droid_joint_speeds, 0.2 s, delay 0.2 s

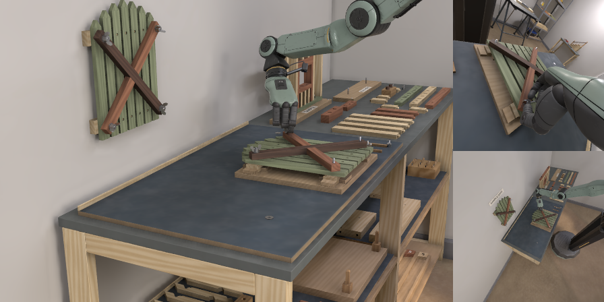R joints 16 45 32 25 -105 -138, 614 -80 77, 0 0 -100, -53 85 0, 5, tips 22 39 129, 24 74 131, 8 52 90, -14 49 79. Torso joints 802. Base. Camera -33 1626 580, 43 -86 -29, -90 -44 -2

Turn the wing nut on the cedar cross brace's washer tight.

[0.18, -0.51, 0.94, 0.43, 0.19, 1.23, 0.95, 0.000, 0.000, 0.000, 0.000, 0.000, 0.000, 0.000, 0.000, 0.000, 0.000, 0.000, 0.000, 0.001, 0.000, 0.000, 0.00]
